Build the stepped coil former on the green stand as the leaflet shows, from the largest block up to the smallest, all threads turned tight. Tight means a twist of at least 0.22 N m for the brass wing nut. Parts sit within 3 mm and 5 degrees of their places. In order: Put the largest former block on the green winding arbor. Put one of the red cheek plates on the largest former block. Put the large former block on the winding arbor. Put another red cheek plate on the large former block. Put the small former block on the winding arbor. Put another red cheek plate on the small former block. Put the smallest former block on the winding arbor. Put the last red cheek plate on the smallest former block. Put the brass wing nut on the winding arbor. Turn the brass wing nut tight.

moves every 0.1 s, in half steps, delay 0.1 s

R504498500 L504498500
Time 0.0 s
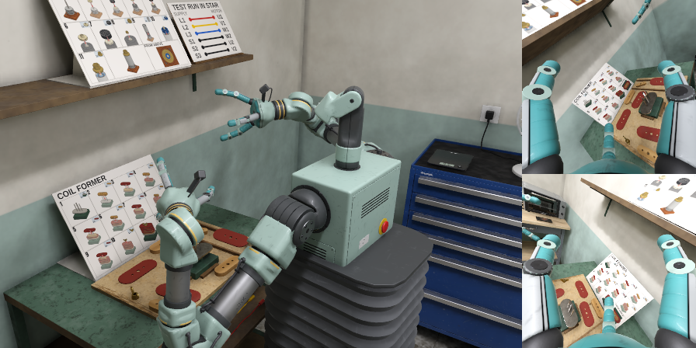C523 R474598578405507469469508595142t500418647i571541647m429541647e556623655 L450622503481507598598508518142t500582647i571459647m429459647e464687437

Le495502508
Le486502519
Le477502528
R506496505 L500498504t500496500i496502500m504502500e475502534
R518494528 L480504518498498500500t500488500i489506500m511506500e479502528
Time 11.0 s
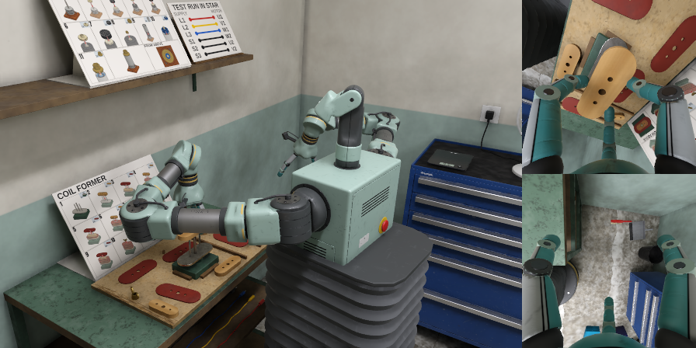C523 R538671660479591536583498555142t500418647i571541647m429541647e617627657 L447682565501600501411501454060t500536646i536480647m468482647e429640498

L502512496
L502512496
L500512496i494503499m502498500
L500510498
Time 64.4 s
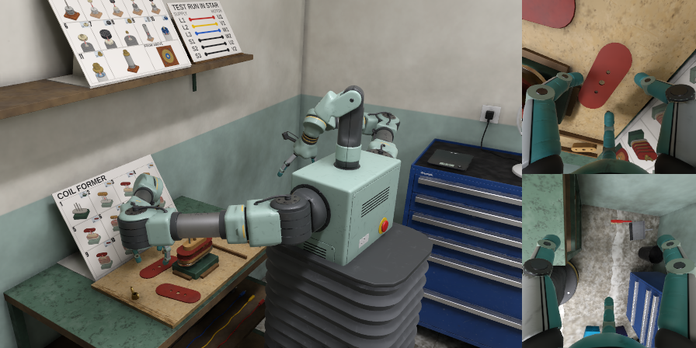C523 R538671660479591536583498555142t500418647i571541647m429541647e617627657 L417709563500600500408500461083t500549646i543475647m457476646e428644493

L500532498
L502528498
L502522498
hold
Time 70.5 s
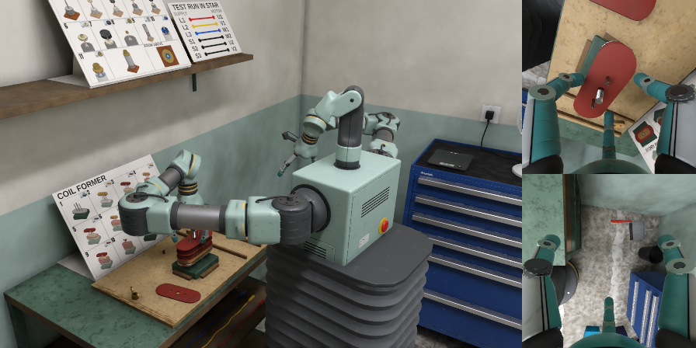C523 R538671660479591536583498555142t500418647i571541647m429541647e617627657 L447689564501600499411500454082t500549646i542475647m458476646e428635497

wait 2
L503470506508506505500
L504444520513516511500
L506426545524538520500
L508428567531562531500
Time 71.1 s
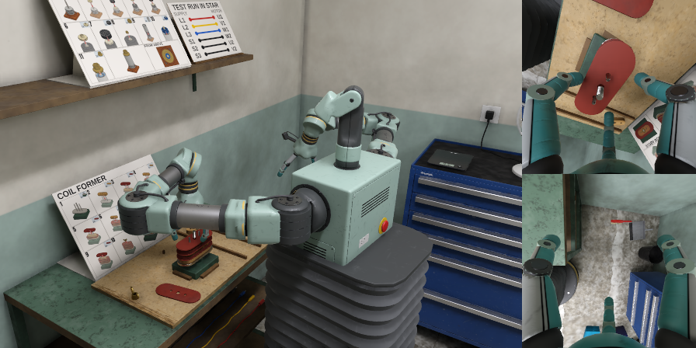C523 R537671660479591536583498555142t500418647i571541647m429541647e617627657 L447687565499600502410500456083t500549646i543475647m457475647e428634497

L508444585531580537500
L510460595525590540500
L509478601513594539500
L509492605503598536500t500496500i496502500m504502500
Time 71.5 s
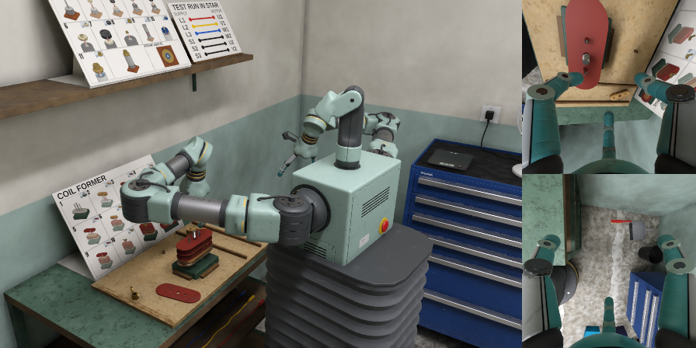C523 R538671660479591536583498555142t500418647i571541647m429541647e617627657 L447677580484596522401485496083t500549646i543475647m457475647e429627504

L507506607489600529500t500488500i489506500m510506500
L506516609480600522500t500488500m510506500
L507532607469598511500t500488500i489506500m510506500
L505546605462594503500t500496500i496502500m504502500
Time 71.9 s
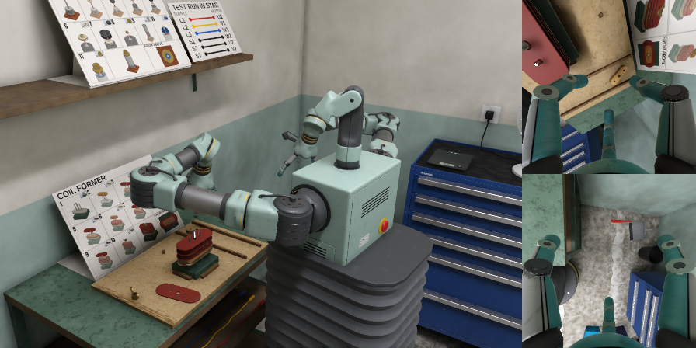C523 R538671660479591536583498555142t500418647i571541647m429541647e617627657 L448677595482595526413472541065t500540646i535480647m465480647e432624514

L503566597458586494500t500496500i494503499m506503499
L502582589459578486500t500497500i497502500m503502500
L502598570467560485500t500495500i496503500m504502500
L502608550477542486500t500498500i498502500m502501500
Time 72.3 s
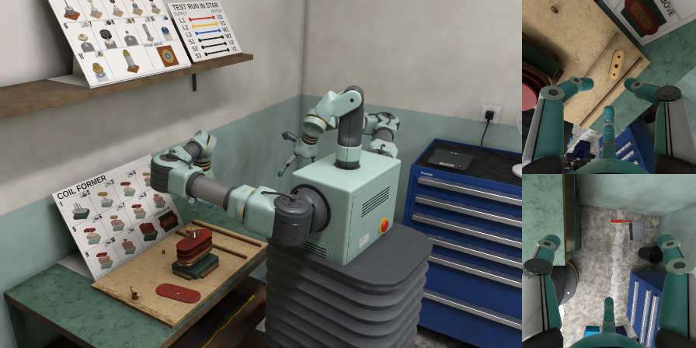C523 R538671660479591536583498555142t500418647i571541647m429541647e617627657 L449689612494600508446490584049t500532646i528484646m472484646e444626539

L502604526487524491500t500495499i493504498m507504498
L501588510t500498500i497501500m502501500
L500560500t500495499i494503499m506503499
Lt500502501i502499501m498499501
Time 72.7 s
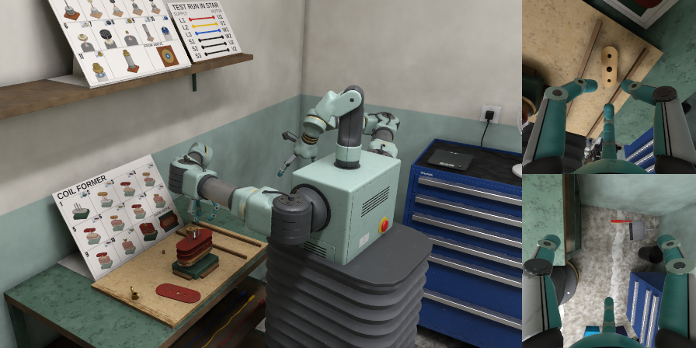C523 R538671660479591536583498555142t500418647i571541647m429541647e617627657 L449703617500600500458500591040t500528646i524487646m476486646e449633546

hold
L500502498t500503501
hold
Li501499500
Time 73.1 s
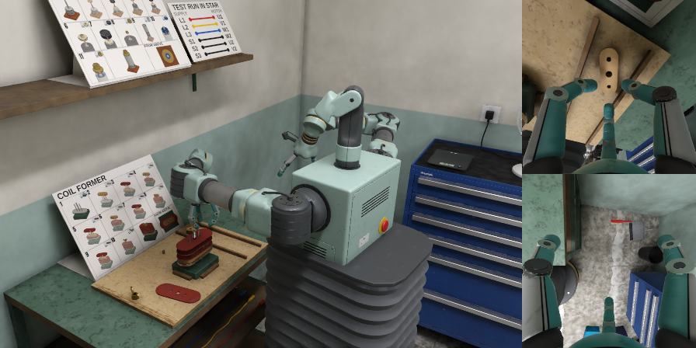C523 R538671660479591536583498555142t500418647i571541647m429541647e617627657 L449707617500600500459500591042t500530647i525486646m475485646e450636547

hold
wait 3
L501496494
L499496494
hold
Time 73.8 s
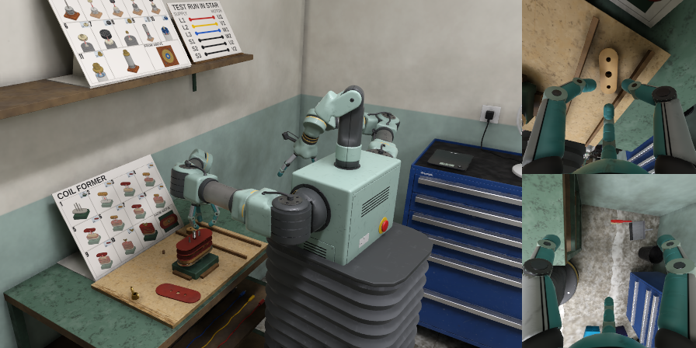C523 R538671660479591536583498555142t500418647i571541647m429541647e617627657 L449708617500600500459500591044t500530647i526485646m475485646e450636547

hold
hold
L500500496
L502510496
L502522498
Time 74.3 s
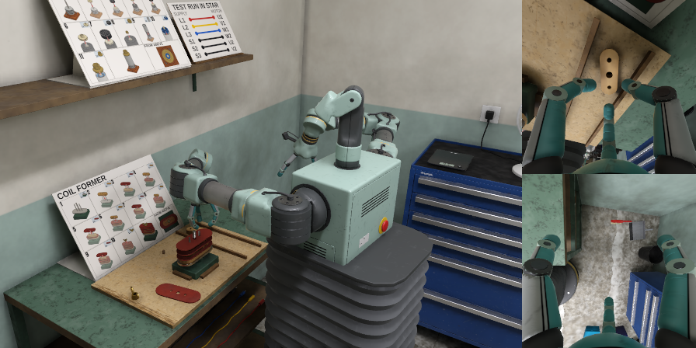C523 R538671660479591536583498555142t500418647i571541647m429541647e617627657 L449708617500600500459500591044t500530647i526485646m475485646e449636547

L502530498
L502532498
L502528496
L502520496
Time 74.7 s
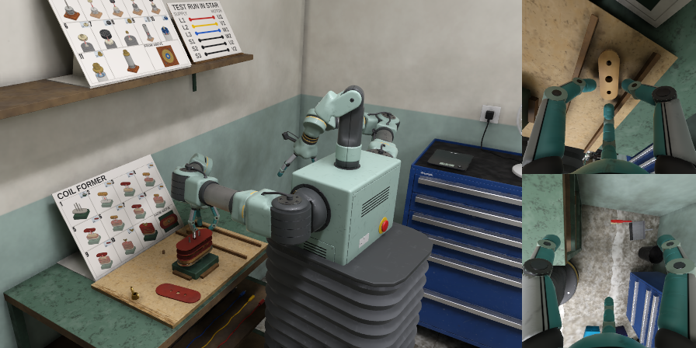C523 R538671660479591536583498555142t500418647i571541647m429541647e617627657 L449712617500600500459500591044t500530647i526485646m475485646e450639547

hold
hold
L500500496
Lt500495500i497502500m503502500
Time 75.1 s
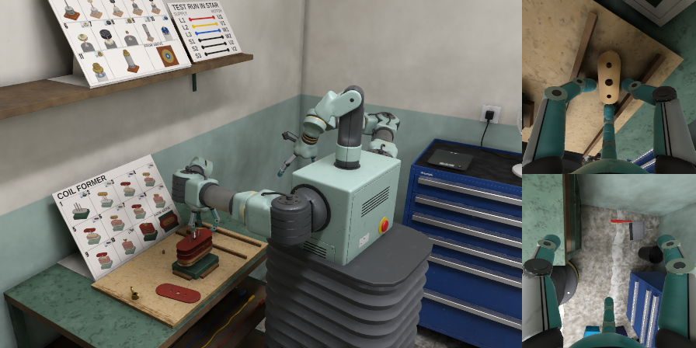C523 R538671660479591536583498555142t500418647i571541647m429541647e617627657 L449715617500600500459500591044t500530647i526485646m475485646e450641547

Lt500494500i496502500m504502500
Lt500494500i496502500m504502500
Lt500495500i496502500m504502500
Li496503500m504502500
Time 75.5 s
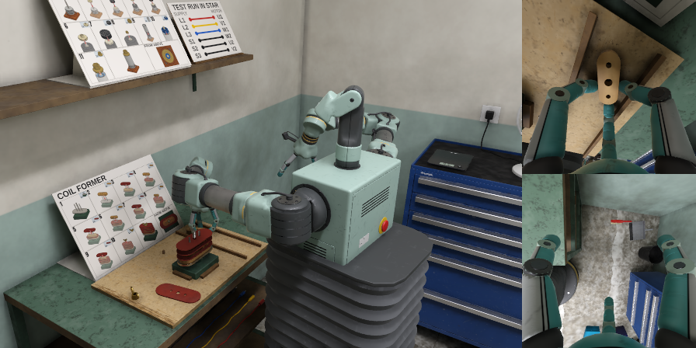C523 R538671660479591536583498555142t500418647i571541647m429541647e617627657 L449715617500600500459500591034t500523647i522487647m478487647e450641547

Lt500497498i496503498m504503498
Lt500495497i494504497m505503497
Lt500493497i493505497m506504497
Lm504502499
hold
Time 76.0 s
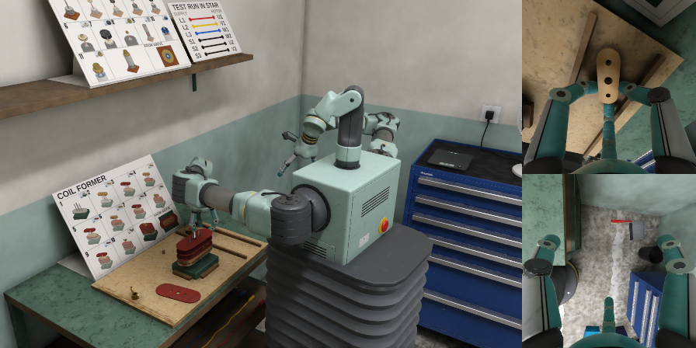C523 R538671660479591536583498555142t500418647i571541647m429541647e617627657 L449715617500600500459500591030t500522646i520487646m481489645e450641547

hold
hold
L503470494
L503438490500496500500i494507497
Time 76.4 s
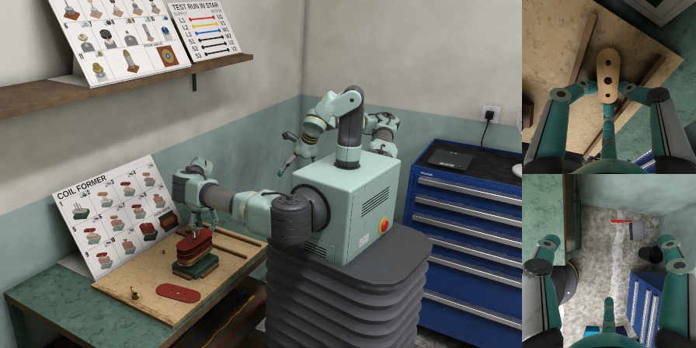C523 R538671660479591536583498555142t500418647i571541647m429541647e617627657 L449714617500600500459500591030t500522646i521487646m481489646e450641547

L502400476500488500500
L504378458498476500500
L504372432498460500500e459428444
L508376410498444500500
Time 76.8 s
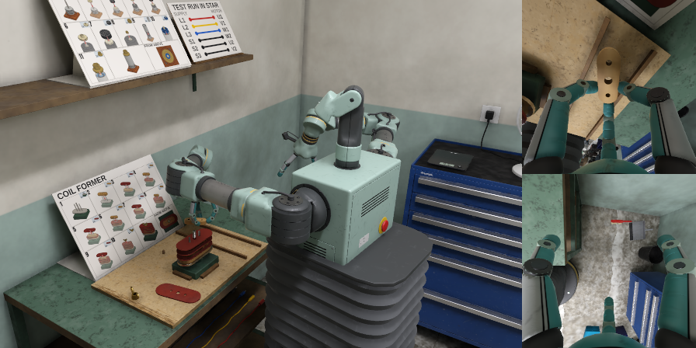C523 R538671660479591536583498555142t500418647i571541647m429541647e617627657 L450701614500600500452500588030t500522646i521487646m481489646e447633544

L508392388498426500500i494507497m504502499
L509410374498414500500t500493498i493508496m504503498
L510430362496404500500i492509496m505503498
L511446356496400500500t500492497
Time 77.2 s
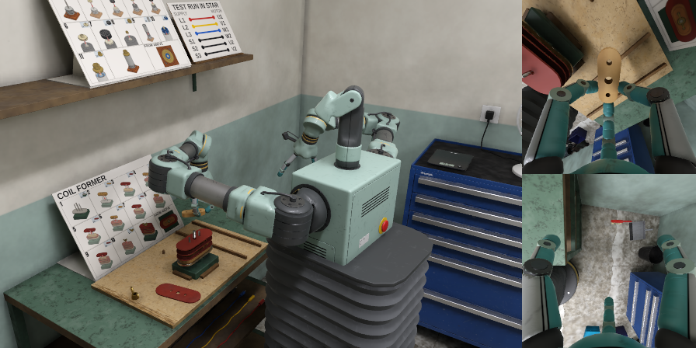C523 R538671660479591536583498555142t500418647i571541647m429541647e617627657 L451683595500600500419500559029t500522647i521488646m482489645e437622526

L513464359496402500500i492508496
L510478370496410502500
L509492394498430502500
L507504420498450500500
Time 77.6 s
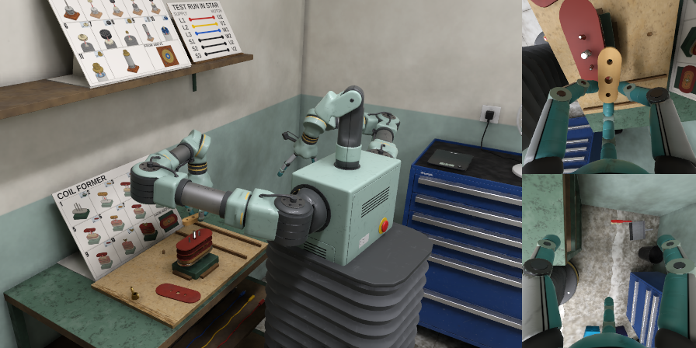C523 R538671660479591536583498555142t500418647i571541647m429541647e617627657 L452679577500600498402500518029t500522647i521488646m482489645e432621512

L504506452498472500500
L502504474t500494498i494506497m500501500
hold
hold
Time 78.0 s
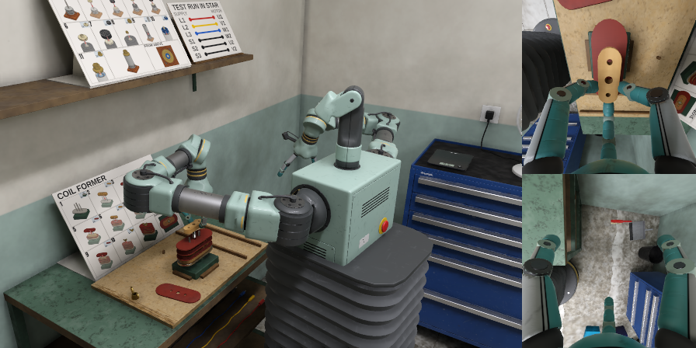C523 R538671660479591536583498555142t500418647i571541647m429541647e617627657 L453680569500600497400500501030t500522647i521488646m481489646e430623504

hold
hold
L500500496500498500500
L500502496502496500500
L500506496
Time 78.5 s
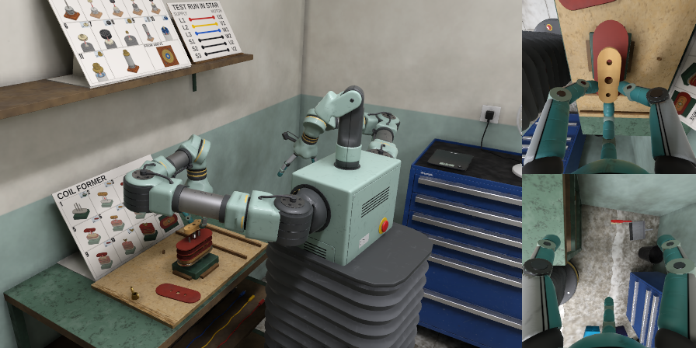C523 R538671660479591536583498555142t500418647i571541647m429541647e617627657 L453680569500600497400500501030t500522647i521488646m481489646e430624504

L500508498
L500510498
L500512498
L500512496
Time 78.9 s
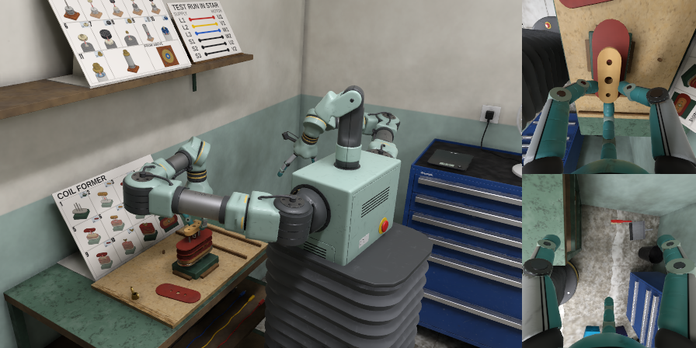C523 R538671660479591536583498555142t500418647i571541647m429541647e617627657 L453682569500600498400500500030t500522647i521488646m481489646e430625504

L500512496
L500512496
L500514496
L500514498
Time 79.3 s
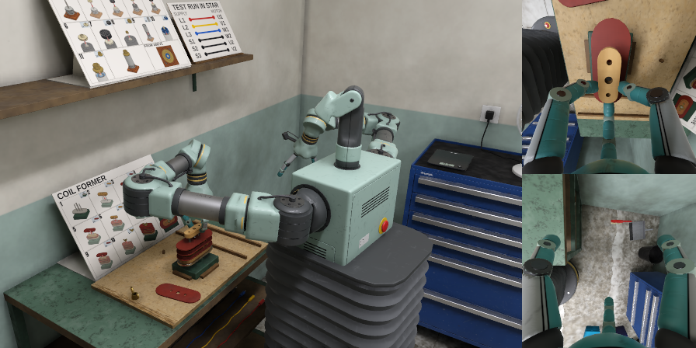C523 R538671660479591536583498555142t500418647i571541647m429541647e617627657 L453684569500600498400500500030t500522647i521488646m481489646e429626503

L500514498
L500510498
hold
hold
